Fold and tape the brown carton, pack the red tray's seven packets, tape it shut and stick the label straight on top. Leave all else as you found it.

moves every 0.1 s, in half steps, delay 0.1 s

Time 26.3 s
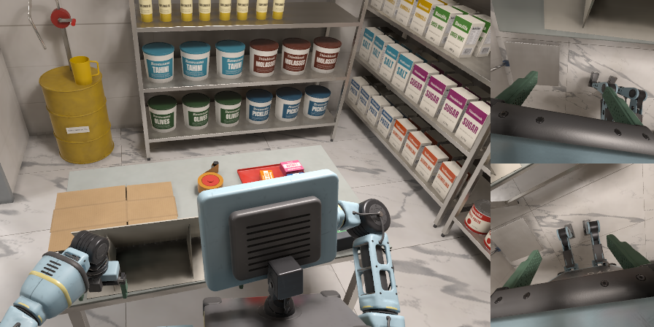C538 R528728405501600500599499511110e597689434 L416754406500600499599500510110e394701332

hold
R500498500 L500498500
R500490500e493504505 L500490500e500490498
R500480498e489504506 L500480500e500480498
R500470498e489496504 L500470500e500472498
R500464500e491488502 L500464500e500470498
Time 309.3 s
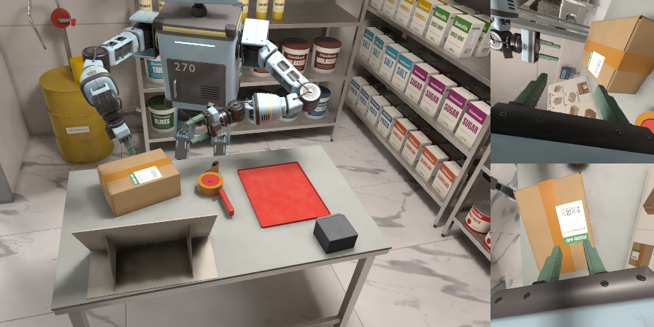C538 R408718535522597514553500415036e367661599 L458716569416521449518598510080e579691609

done
